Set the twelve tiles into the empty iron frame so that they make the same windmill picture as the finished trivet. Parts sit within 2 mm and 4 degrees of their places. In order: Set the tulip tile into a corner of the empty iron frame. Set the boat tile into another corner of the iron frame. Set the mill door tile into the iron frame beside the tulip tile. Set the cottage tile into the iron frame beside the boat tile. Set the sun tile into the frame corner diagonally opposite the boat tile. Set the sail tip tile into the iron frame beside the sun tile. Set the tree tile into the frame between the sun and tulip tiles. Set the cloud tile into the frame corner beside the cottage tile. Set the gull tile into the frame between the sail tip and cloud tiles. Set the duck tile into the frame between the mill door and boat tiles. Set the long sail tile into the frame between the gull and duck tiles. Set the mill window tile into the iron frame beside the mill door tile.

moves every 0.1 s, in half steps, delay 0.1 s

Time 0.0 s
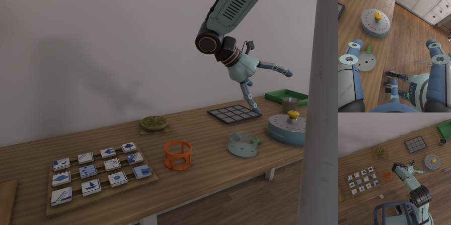C522 R577546415575565514521497402142t500418647i571541647m429541647e563453346

hold
B500498504
B502493513
B504487525
B505481537
B507475548
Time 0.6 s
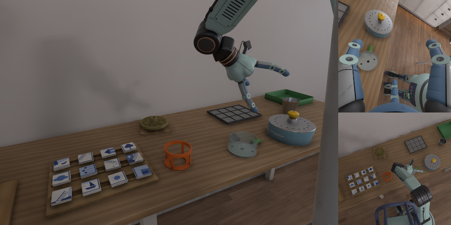C522 R574545418574565519527497404142t500418647i571541647m429541647e566453348

B508471557
B509468562
B510466565
B511466566
B510467564
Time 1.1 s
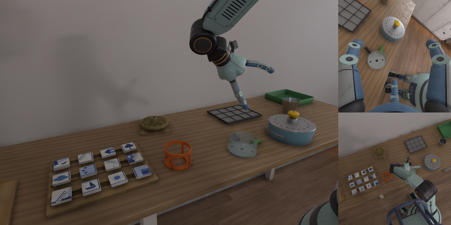C522 R565545426567565536549497413142t500418647i571541647m429541647e573453357

B509470559
B508474553
B506479543
B504484531
B503490519
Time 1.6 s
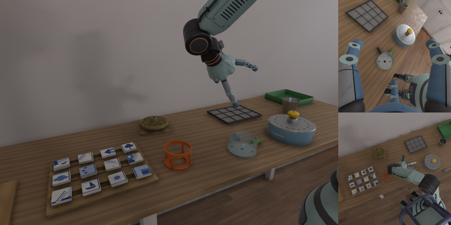C522 R557546432560565547564497423142t500418647i571541647m429541647e577453364

B501496508
hold
hold
hold
hold
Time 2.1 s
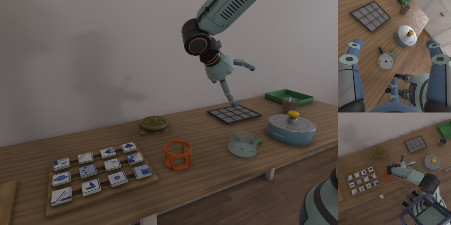C522 R556545432559565548565497424142t500418647i571541647m429541647e577453365

hold
hold
R490504497502506506500t500507500i494497500m506497500
R478508497505514514500t500512500i490494500m510494500
R462514494507524522500t500511500i490494500m510494500
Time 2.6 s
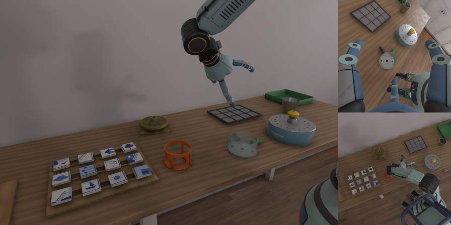C522 R554546431558567546561502421134t500425647i565537647m435537647e576453365

R446520491510532533500t500509499i491495499m509495499
R429524487511544541500t500506500i491495500m509495500
R415524482511552547500t500505500i490495500m510495500
R403526480511558549500t500505500i490494500m510494500
R399524479509562549500t500507500i490494500m510494500
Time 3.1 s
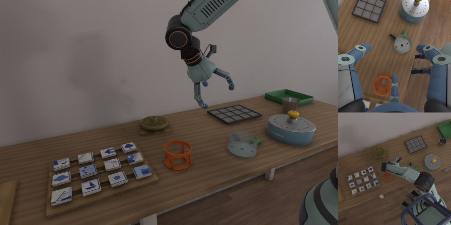C522 R530554426544585530511528405100t500438647i548528647m452528647e569457369

R395520477507564547500t500508500i490494500m510494500
R393516475503564544500t500508500i491495500m509495500
R388514473501566544500t500508500i496498500m504498500
R386510473497568544500t500509500i497498500m503498500
R386504473493568542500t500509500
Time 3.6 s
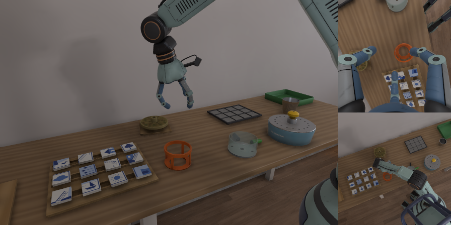C522 R503558420522597513449523417079t500450647i540523647m460523647e559464373

R386500473489568539500t500501500i494496499m506496499
R384494470486568537500t500509499i485491497m515491497
R384490468482568535500t500504499i496498499m504498499
R382484468478570533500t500502500i504503501m496503501
R382478466474570532500
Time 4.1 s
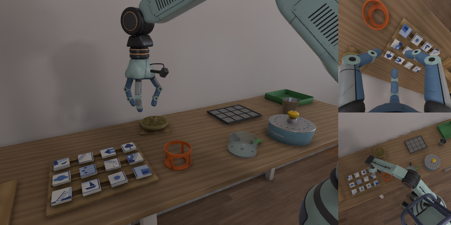C522 R471556411491600495407490465062t500458646i532519646m468519646e550472376

R384472466470568530500
R388468467466566528500
R392462465460564526500i501500500
R398460467458560523500m499500500
R414460470461550520500
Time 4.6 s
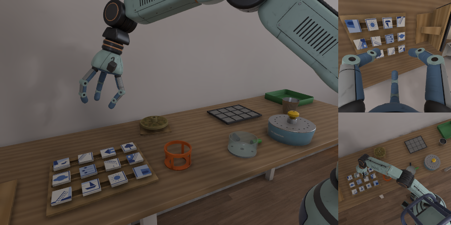C522 R437545400458588477413468536070t500456647i537522647m463522647e542480377

R431464476467540516500
R451474483475530512500
R469482488482520507500
R484490495
R494498500498502502500
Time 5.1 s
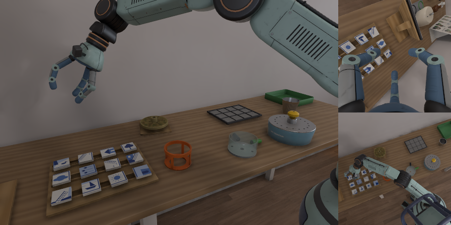C522 R428540397448580472424470558071t500456647i537521647m463522647e539484378

hold
hold
hold
R502506500
R502516500e502516500
R500526500e502534500
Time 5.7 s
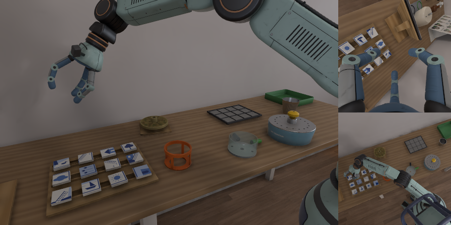C522 R427540397447580472424470558071t500456647i537521647m463522647e539485378

R502536498e500546500
R500538498e502546500
R500550500e500548500
R498552500e500548502
R500548500e500546502
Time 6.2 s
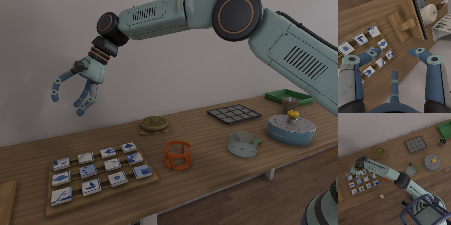C522 R427554396447580472424470558071t500456647i537521647m463522647e539498377

R500544500e500544502
R500542502e500544502
R498546502e500544502
R498544500e500542502
R500542500e500540502
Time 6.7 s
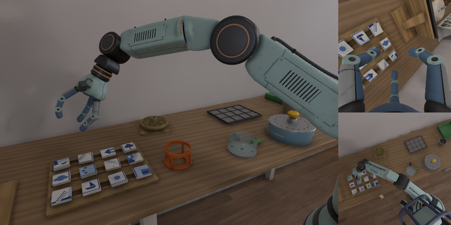C522 R427565397447580472424470558071t500456647i537521647m463522647e539510378

R500544500e500540502
R500546500e500540504
R498544500e500540504
R500542502e500540504
R500542500e500538504
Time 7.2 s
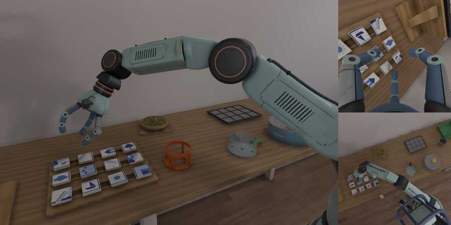C522 R427577397447580472424470558071t500456647i537521647m463522647e539521378

R500546500e500538504
R498544500e500538504
R500540500e500534504
R502538500e502532504
R500536500e502532502
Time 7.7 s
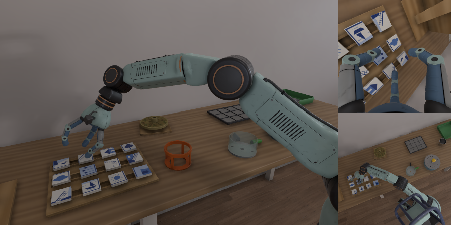C522 R427589397447580472424470558071t500456647i537521647m463522647e539531379

R500534498e502530502
R500526498e502526502
R502514498e502516500
hold
hold
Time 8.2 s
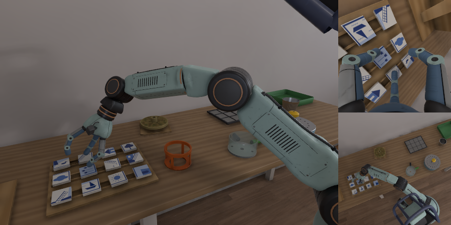C522 R427595396447580472424470558071t500456647i537521647m463522647e540536379

hold
hold
hold
R502512500
R506524498
R508538499
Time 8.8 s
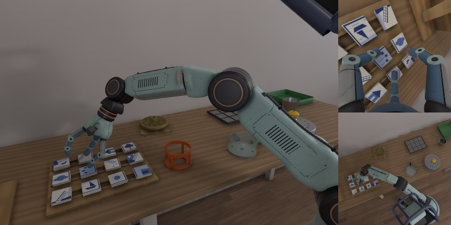C522 R428597396447580472424470558071t500456647i537521647m463522647e540536379

R508544497
R504540498
R502528500
R500516500
hold
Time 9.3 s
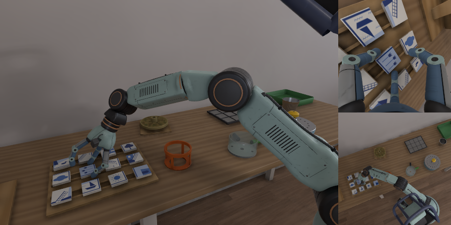C522 R429606396447580472424470558071t500456647i537521647m463522647e539536380

hold
Rt500506500i495497500m505497500
Rt500512500i489494500m511494500
R500502500t500512500
Rt500503499i496498499m504498499
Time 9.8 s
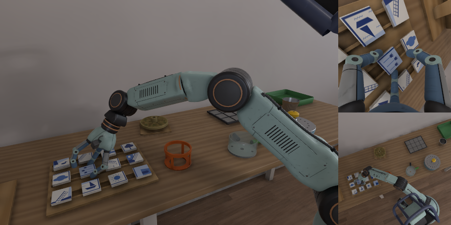C522 R429606396447580472424470558055t500464647i529517647m468520648e539536380

Rt500505498i495497498m508493497
Rt500509497i491494496m513489495
Rt500510497i491495496m512489495
Rt500513497i491495497m513488495
Rt500514497m511487496
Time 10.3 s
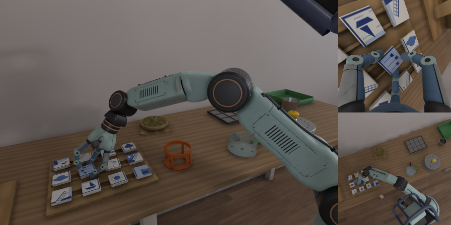C522 R429606396447580472424470558045t500464646i519511643m472520646e539536380

Rm510486496
Rt500512497m510484496
R500496500
R504482502
R510468507500502500500
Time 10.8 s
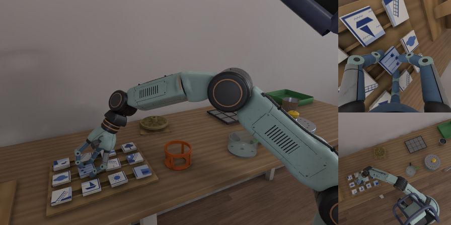C522 R429604396447580472424470558043t500465647i516509642m471521647e540536380

R533458524500510500500
R559454544500520500500m511483494
R584458562500528498500
R600470573500532496500
R603480577500534496500
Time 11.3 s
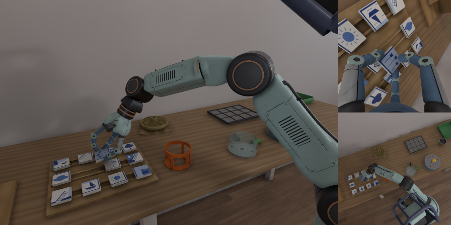C522 R446595409443580483437471572043t500465647i516509642m471520646e555522378

R605484579500534494500
R607486579500534494500m510483495
R607490579502534494500
R605492579500534494500
R607492581500536494500
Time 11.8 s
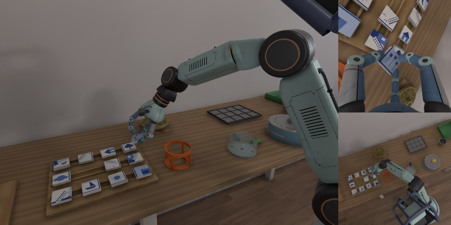C522 R475591431443582501461472588043t500465647i516509642m471520647e571512375

R607494581500536496500
R607496579500534496500
R607496581500534494500
R607498581498536494500m509483495
R605498579498536496500
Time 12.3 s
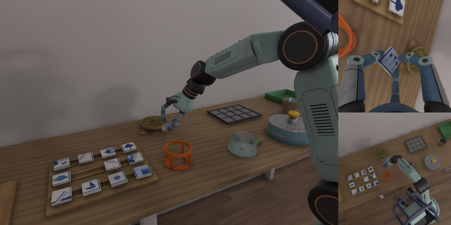C522 R504590452449584518491474596043t500465647i516509642m470520647e580509372

R607500581500536496500
R607500581500534494500
R607502581498534494500
R607504581498536496500
R607506581498536496500
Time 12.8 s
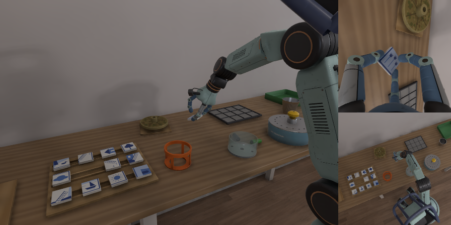C522 R533590474460586531521475595044t500465647i516509642m469519647e582509376

R607506581498534496500
R605508579498534496500
R607512579498536496500
R605516579498534496500
R594524570498530498500
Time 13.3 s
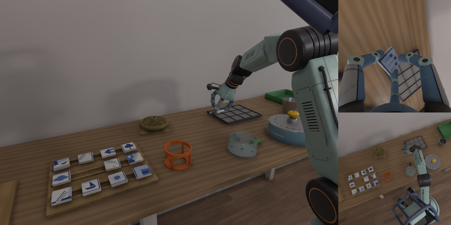C522 R563593495474588540549477584044t500465647i516509642m469519647e585513388

R576532557500524498500
R548536537500516498500
R521534517500508498500
R506522504
hold
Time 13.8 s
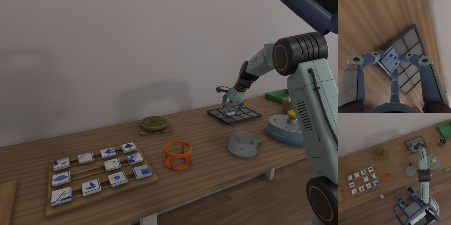C522 R574601504480588542559477577044t500465647i515509642m469519647e587517395

hold
hold
R505508490516500507500
R511514483527500512500
R513514485520500507500
R506516494
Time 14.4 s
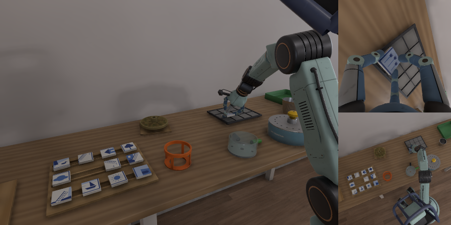C522 R576602502475581552560471574044t500465647i515509642m469519647e587514391

R500516500
R500512500
R500506500
R500502500
hold
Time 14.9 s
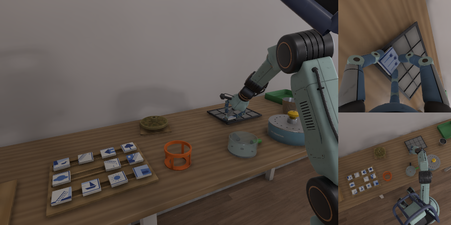C522 R576606502475581553560470574044t500465647i515509642m469519647e587515392

hold
Rt500507498m506493498
Rt500501500m501500500
Rt500498500i502501500m498501500
Rt500496500i504502501m496501500
Rt500496500
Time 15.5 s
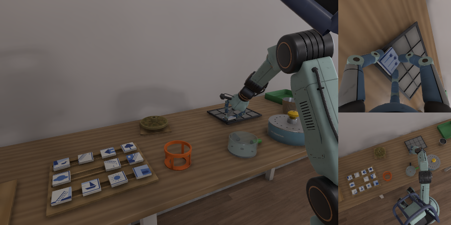C522 R576605502475581553560470574047t500463647i516509642m467521647e587515392

Ri503502500
Rt500501500i510506503m502499500
Ri512507503
Ri511506503
Rm501499500
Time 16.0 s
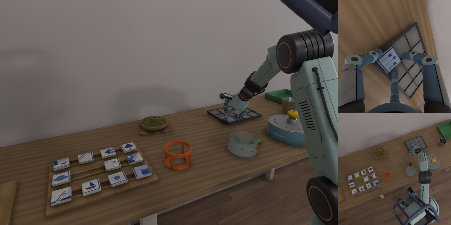C522 R576605502475581553560470574057t500461647i528516645m467520647e587515392

Ri504502501
hold
hold
R498484498t500495500i505503501m495502500
R492468493
R473456476i504502500
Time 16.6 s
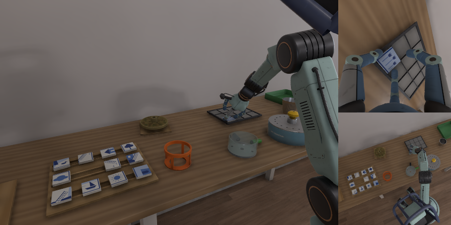C522 R576603501475581553560470574065t500459647i535520647m465520647e587514390

R451452457
R428456435
R413464422498500500500
R407472416
R407478416
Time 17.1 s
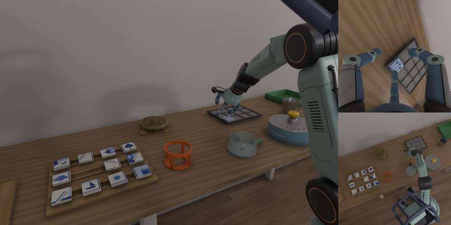C522 R556592483475581553561470574070t500457647i538521647m462521647e585507372

R405482416498500500500
R403484414
R405486414498498500500
R403488414496498500500
R405492414
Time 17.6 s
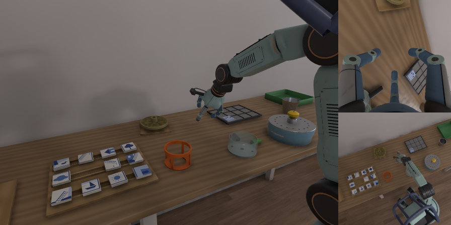C522 R533588462476582553560470574070t500457647i538521647m462521647e588504359

R405494414
R405494414
R403494414498500500500
R403496414
R405496414
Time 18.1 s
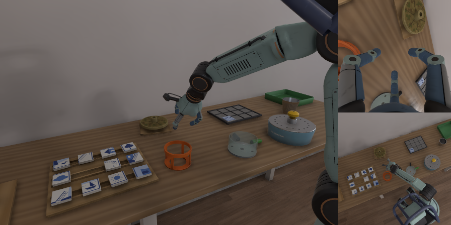C522 R507586439476582552560470574070t500457647i538521647m462521647e587504360

R405498414496498500500
R405500414
R403502414
R403502414
R405504414
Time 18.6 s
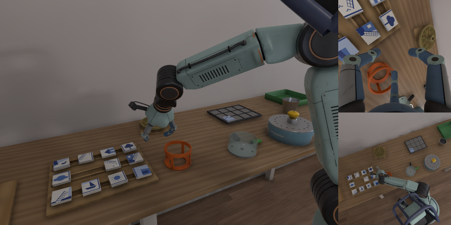C522 R478585413476583551560471575070t500457647i538521647m462521647e574508364

R405506414
R405510414498500500500
R405512414
R405518416498498502500
R409524418498498502500
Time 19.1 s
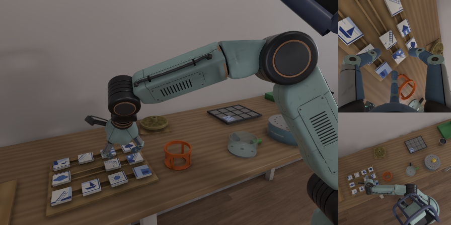C522 R455587392477584550560472575070t500457647i538521647m462521647e552519359

R422536429
R441544446
R466542470
R487536487
R498522498
